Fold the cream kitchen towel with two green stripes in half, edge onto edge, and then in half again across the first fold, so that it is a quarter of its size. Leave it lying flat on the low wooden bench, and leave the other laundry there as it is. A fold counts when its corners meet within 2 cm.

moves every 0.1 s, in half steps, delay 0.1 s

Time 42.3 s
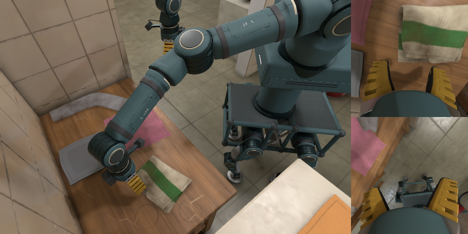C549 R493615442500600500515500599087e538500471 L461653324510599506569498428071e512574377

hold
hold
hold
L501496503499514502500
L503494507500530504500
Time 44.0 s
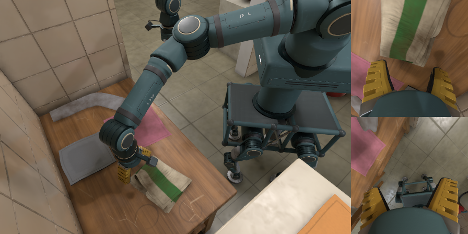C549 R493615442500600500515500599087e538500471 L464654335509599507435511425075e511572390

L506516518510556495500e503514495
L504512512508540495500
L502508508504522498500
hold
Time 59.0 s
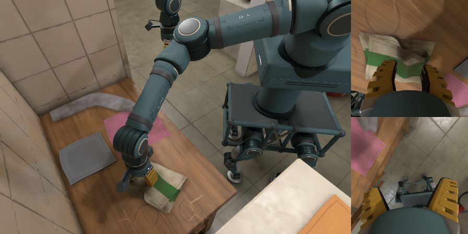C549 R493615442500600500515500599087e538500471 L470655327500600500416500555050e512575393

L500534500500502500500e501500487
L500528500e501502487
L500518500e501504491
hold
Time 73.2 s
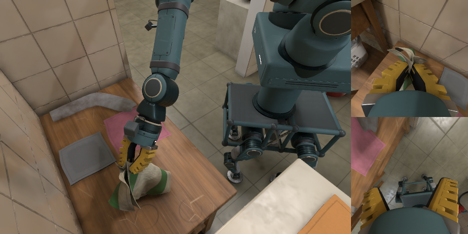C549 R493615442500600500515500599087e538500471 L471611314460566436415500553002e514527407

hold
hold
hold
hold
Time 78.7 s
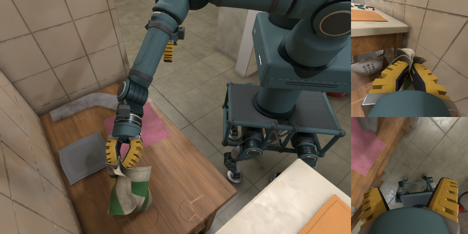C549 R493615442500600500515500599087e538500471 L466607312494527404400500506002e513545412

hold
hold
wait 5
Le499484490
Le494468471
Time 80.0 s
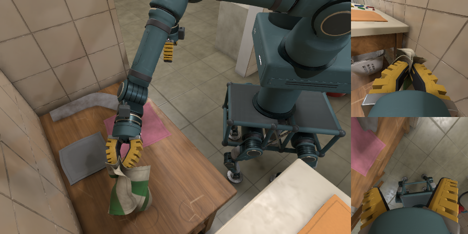C549 R493615442500600500515500599087e538500471 L466607312494527404400500506002e511535402

L501500498e500460439
Le502464436
Le504468432
Le506472429
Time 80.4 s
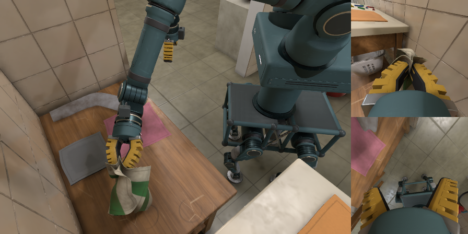C549 R493615442500600500515500599087e538500471 L466607311494527404400500506002e511529392

L500500500e508478430
Le507486443
hold
hold
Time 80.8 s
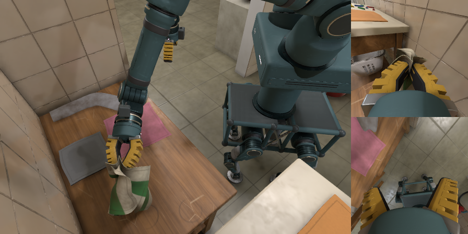C549 R493615442500600500515500599087e538500471 L466607312494527404400500506002e513524378

hold
L500500500
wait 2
L506508506
L513518513500502500500
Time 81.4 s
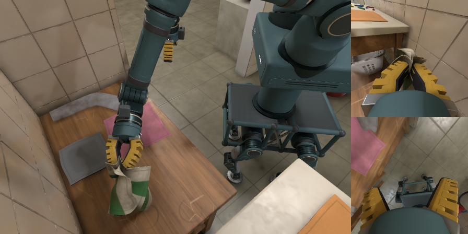C549 R493615442500600500515500599087e538500471 L467608312494527404400500506002e513524378

L519526519
L521526520500504500500
L521526522
L523524523500504500500
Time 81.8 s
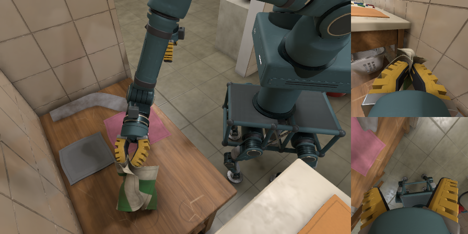C549 R493615442500600500515500599087e538500471 L471613316492527404400500508002e512526381

L524522526500506500500
L523518523500506500500
L525518525500506500500
L525518525500506500500
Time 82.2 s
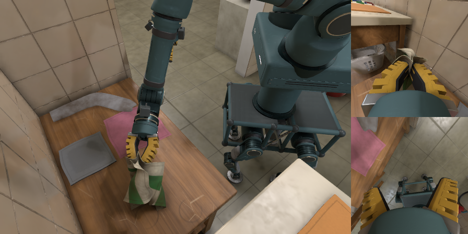C549 R493615442500600500515500599087e538500471 L475617320488527404401500512002e512526383

L525516525500506500500
L527516526500506500500
L527516526500506500500
L524516526500506500500
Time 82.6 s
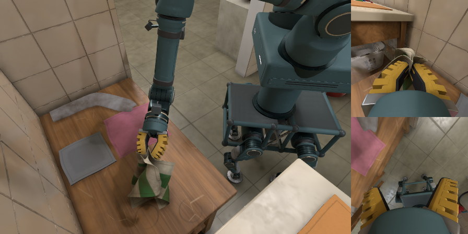C549 R493615442500600500515500599087e538500471 L481620326483527405401500517002e512527388

L527518526500506500500
L527518526500506500500
L527516526500508500500
L524516526500508500500
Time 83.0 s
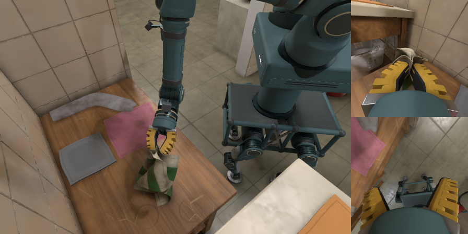C549 R493615442500600500515500599087e538500471 L487624331479527406402500522002e511529392

L523516523500506500500
L521514520500504500500
L513508513
hold
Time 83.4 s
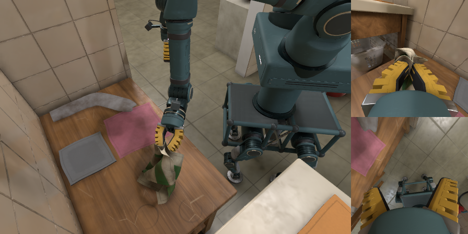C549 R493615442500600500515500599087e538500471 L491627335475527407403500525002e511531395

hold
hold
hold
hold
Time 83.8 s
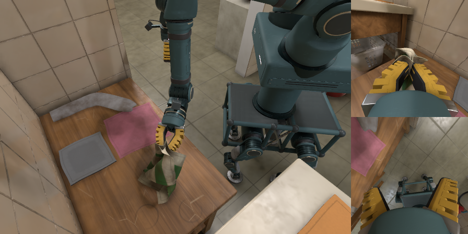C549 R493615442500600500515500599087e538500471 L491627336476527407403500525002e511531395

hold
hold
hold
hold
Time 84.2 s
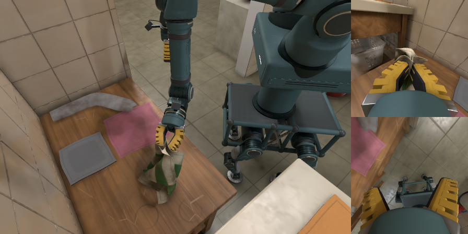C549 R493615442500600500515500599087e538500471 L491627335476527407403500525002e511531395

hold
hold
hold
hold
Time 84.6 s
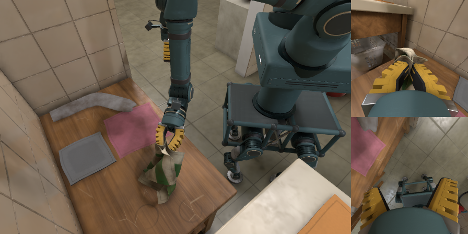C549 R493615442500600500515500599087e538500471 L491627335476527407403500525002e511531395

hold
hold
hold
hold
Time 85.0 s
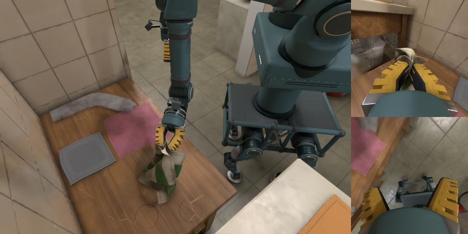C549 R493615442500600500515500599087e538500471 L491627335476527407403500525002e511531395

hold
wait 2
L505508508500502500500
L512518514500504500500
L520524521503506499500
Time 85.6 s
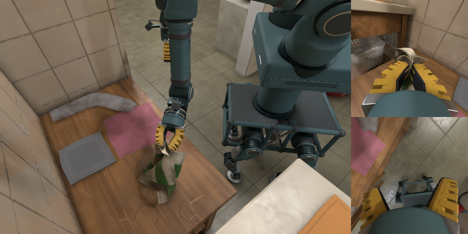C549 R493615442500600500515500599087e538500471 L491628336475527407403500526002e511532396

L522528525503506499500
L522528525504506498500
L520528524504504498500
L522528525503504499500
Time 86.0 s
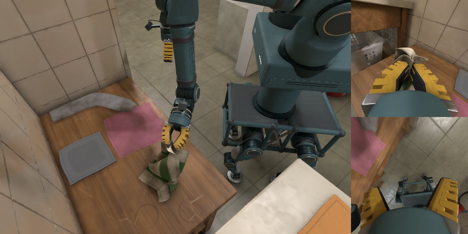C549 R493615442500600500515500599087e538500471 L496633341471529409405500530002e511536399

L522530525504506500500
L522528525505506499500
L520528524505506499500
L521528527504508498500
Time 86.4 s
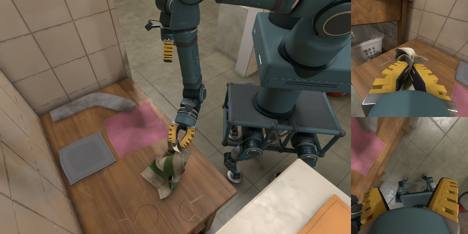C549 R493615442500600500515500599087e538500471 L500639346468532411406500534002e511540402

L521528527505508499500
L522528525507508497500
L522528525507506497500
L522526525507506497500
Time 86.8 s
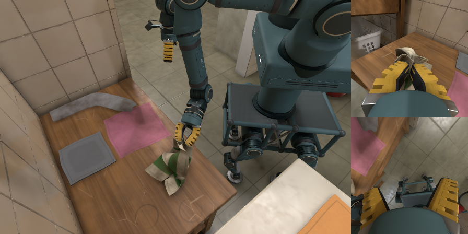C549 R493615442500600500515500599087e538500471 L504644351464536414408500538002e511544405

L521526527507508497500
L519524523505508499500
L516522519504506498540
L509512512501504498540
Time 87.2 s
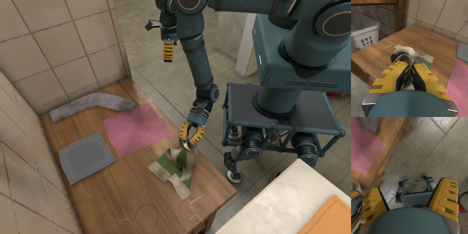C549 R493615442500600500515500599087e538500471 L509650357460540418410499544002e511549408

L505502508500502500540
L506492513500500500540
L511486521500500500540
L516480528503500499527
